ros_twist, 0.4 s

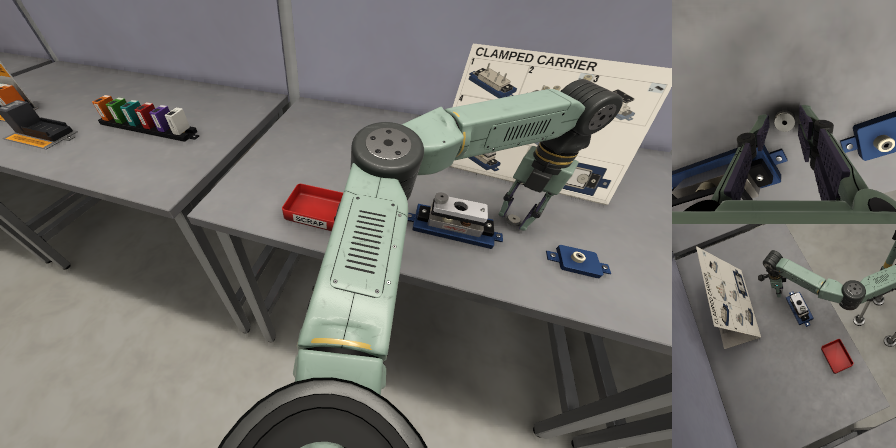R 655 -461 29, 0 0 -100, -73 -68 0, 38. Camera 235 -9 497, 68 -7 -73, -11 -99 0

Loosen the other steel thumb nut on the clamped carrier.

twist: {linear: {x: 0.004, y: 0.041, z: 0.160}, angular: {x: 0.00, y: 0.00, z: -0.76}}
gripper: {position: 0.038}
